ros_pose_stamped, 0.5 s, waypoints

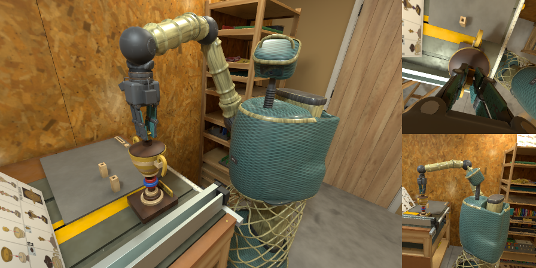R 624 142 1176, 0 0 -100, -93 -38 0, 18. Base. Camera 658 668 1401, -34 -84 -41, -93 36 4
pose: {position: {x: 0.6245, y: 0.1422, z: 1.1762}, orientation: {x: -0.830, y: 0.557, z: 0.000, w: 0.002}}
gripper: {position: 0.0179}
base: {forward: 0.0000, left: 0.0000, turn_left: 0.000}

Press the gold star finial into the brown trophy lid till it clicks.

pose: {position: {x: 0.6248, y: 0.1419, z: 1.1865}, orientation: {x: -0.829, y: 0.559, z: -0.002, w: 0.001}}
gripper: {position: 0.0296}
base: {forward: 0.0002, left: 0.0000, turn_left: 0.001}
